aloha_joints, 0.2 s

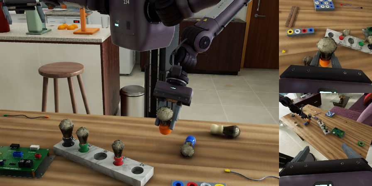R joints 96 58 -70 100 -68 39 -117, 505 -108 367, 6 78 -62, 100 -6 2, 110. L joints 52 126 -87 137 -21 -23 -57, 330 481 110, 55 23 -80, 50 -86 9, 34. Torso joints 726. Base. Camera 860 1016 504, -58 -72 -37, -78 63 1
[0.903, 2.204, -1.519, 2.393, -0.369, -0.400, -0.990, 0.31, 1.674, 1.008, -1.224, 1.741, -1.190, 0.672, -2.038, 1.00, 0.726, 0.000, 0.000, 0.000]

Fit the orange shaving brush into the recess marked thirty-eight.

[0.898, 2.081, -1.588, 2.421, -0.151, -0.612, -1.136, 0.00, 1.674, 1.009, -1.224, 1.741, -1.190, 0.673, -2.038, 1.00, 0.726, 0.000, 0.000, 0.000]
